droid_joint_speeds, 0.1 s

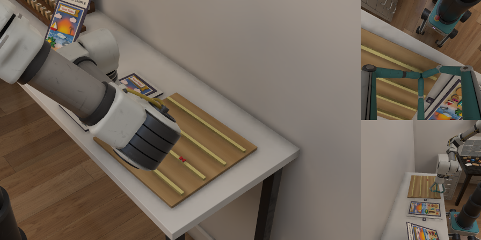R joints 41 29 -91 114 36 -86 -3, 376 -14 17, 7 0 -100, -2 100 0, 6, tips 0 -8 167, 9 5 168, -8 5 168. Torso joints 532. Base. Camera -70 -912 925, 45 62 -65, 81 -59 0

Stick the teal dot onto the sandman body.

[-0.02, -0.60, -0.07, -0.39, -0.14, -0.12, 0.32, 1.00, 0.000, 0.000, 0.000, 0.000, 0.000, 0.000, 0.000, 0.000, 0.000, 0.000, 0.000, 0.000, 0.00]
